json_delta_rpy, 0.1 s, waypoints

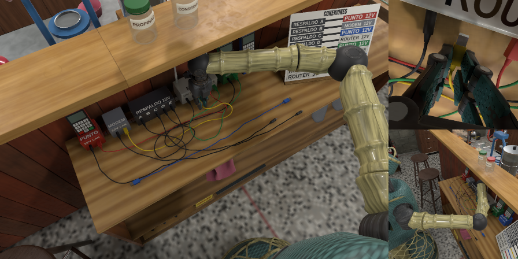R 805 -183 48, 0 0 -100, -11 -99 0, 14. Base. Camera 293 189 958, 40 -26 -88, -59 -81 -3

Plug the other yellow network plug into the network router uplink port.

{"arm": {"position": {"x": -0.1, "y": -0.5, "z": -0.4}, "rotation": {"roll": -0.3, "pitch": 0.3, "yaw": -0.3}, "grip": 0.00}, "base": {"forward": 0.1, "left": 0.0, "turn_left": 0.0}}
